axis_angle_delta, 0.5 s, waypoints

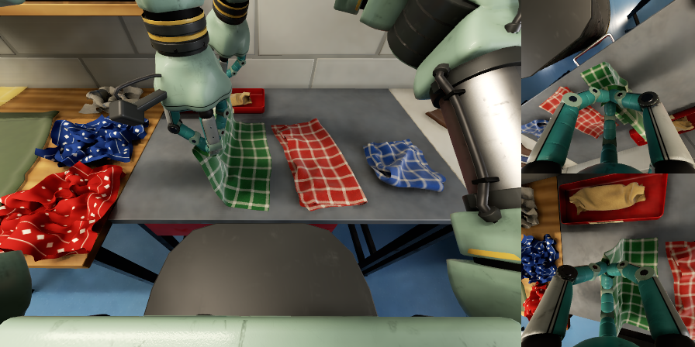R 592 95 974, 35 26 -90, -46 -79 -40, 1, tips 0 -10 144, 5 3 142, -9 4 143. L 342 87 974, 0 0 -100, 4 100 0, 0, tips 0 8 142, 4 -2 141, -11 -2 142. Base. Head 0 52. Camera 101 1 1203, 62 0 -79, 0 -100 0

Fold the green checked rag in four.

right position: -0.1 3.9 -3.0; rotation: 0.97 -0.02 -0.25 0.7; gripper: 1.8; thumb: 0.0 2.1 -1.3; index: -2.3 -1.4 -2.0; middle: 2.6 -1.3 -2.0
left position: -0.2 4.0 -3.0; rotation: 0.05 0.94 -0.34 0.7; gripper: 1.7; thumb: 0.0 -1.8 -1.2; index: -2.2 1.1 -1.9; middle: 2.8 1.2 -2.0
base: 0.0 0.0 0.0
